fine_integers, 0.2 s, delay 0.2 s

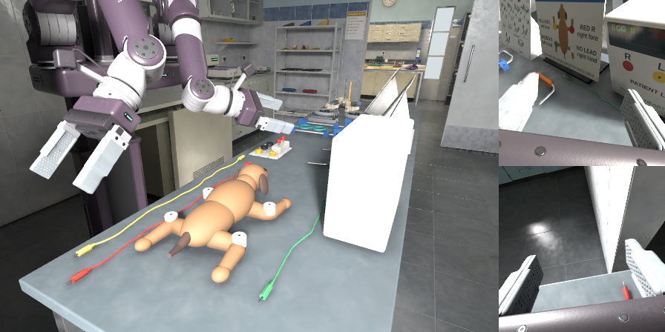R 559 -411 1090, 11 -75 -65, -99 -14 -1, 94. L 585 107 1087, 49 82 -30, 72 -57 -40, 94. Base. Camera 1008 -563 1257, -58 73 -36, 79 62 0
55879,-41144,108980,18464,-16063,8555,9400,58503,10671,108730,-19489,-6036,-11188,9400,0,0,0

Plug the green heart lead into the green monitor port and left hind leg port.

55815,-41110,109070,18458,-16062,8564,9400,58449,10695,108738,-19488,-6036,-11190,9400,3567,4620,716
